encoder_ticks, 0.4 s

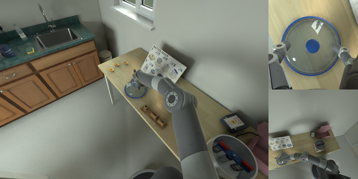R joints -45 76 34 54 -68 38 111, 492 742 76, 27 41 -87, 87 -50 4, 114, tips 0 -74 177, 30 124 157, 0 64 179, -30 123 158. Torso joints 886. Base. Head 48 51. Camera -9 214 909, 42 47 -78, 74 -67 0
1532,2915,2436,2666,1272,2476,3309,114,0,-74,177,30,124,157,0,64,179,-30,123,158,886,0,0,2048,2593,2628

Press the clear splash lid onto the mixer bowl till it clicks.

1530,2920,2434,2657,1271,2473,3310,119,0,-73,176,30,125,157,0,70,178,-30,124,157,886,0,0,2048,2593,2628
